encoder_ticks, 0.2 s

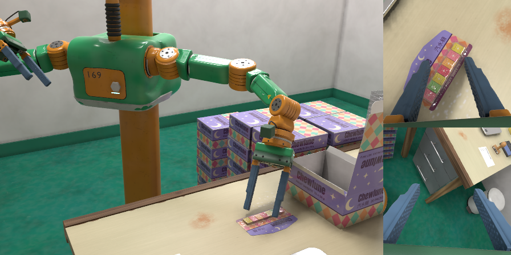R joints 69 58 -20 120 -60 89 -41, 308 -89 244, 18 76 -63, 89 14 43, 80. L joints 59 87 -70 55 -57 56 -52, 387 506 24, 57 -9 -81, -15 -99 1, 51. Torso joints 624. Camera 1120 576 495, -89 -28 -37, -30 95 0
2831,2713,1824,3412,1363,3065,1578,80,2718,3043,1257,2674,1401,2686,1451,51,624

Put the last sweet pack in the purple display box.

2831,2713,1824,3412,1363,3065,1578,80,2709,3032,1252,2659,1412,2676,1438,51,624
